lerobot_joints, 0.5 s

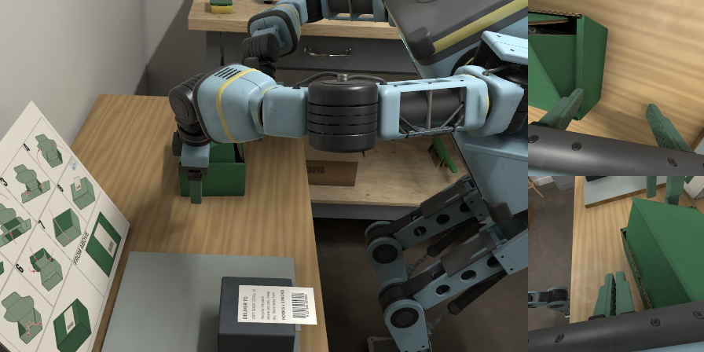R joints 112 39 -93 110 101 -38 -30, 477 -1 814, 1 76 -65, 100 -1 0, 3. L joints 133 34 -112 85 -69 63 44, 593 162 799, 1 -27 -96, -1 96 -27, 90. Torso joints 308. Base. Camera 496 1166 1450, -3 -84 -54, -100 0 5
{"right_j1.pos": 112.4, "right_j2.pos": 39.1, "right_j3.pos": -92.6, "right_j4.pos": 109.7, "right_j5.pos": 101.0, "right_j6.pos": -38.2, "right_j7.pos": -29.8, "right_grip.pos": 3, "left_j1.pos": 132.7, "left_j2.pos": 34.3, "left_j3.pos": -112.1, "left_j4.pos": 84.6, "left_j5.pos": -69.3, "left_j6.pos": 62.6, "left_j7.pos": 43.8, "left_grip.pos": 82, "t1.pos": 308.4, "forward.pos": 0.0, "left.pos": 0.0, "turn_left.pos": 0.0}

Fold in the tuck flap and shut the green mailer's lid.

{"right_j1.pos": 107.6, "right_j2.pos": 37.8, "right_j3.pos": -93.8, "right_j4.pos": 106.1, "right_j5.pos": 102.6, "right_j6.pos": -36.3, "right_j7.pos": -37.9, "right_grip.pos": 6, "left_j1.pos": 137.5, "left_j2.pos": 50.6, "left_j3.pos": -108.8, "left_j4.pos": 94.8, "left_j5.pos": -66.4, "left_j6.pos": 61.2, "left_j7.pos": 46.3, "left_grip.pos": 29, "t1.pos": 307.9, "forward.pos": 0.1, "left.pos": 0.1, "turn_left.pos": 0.0}
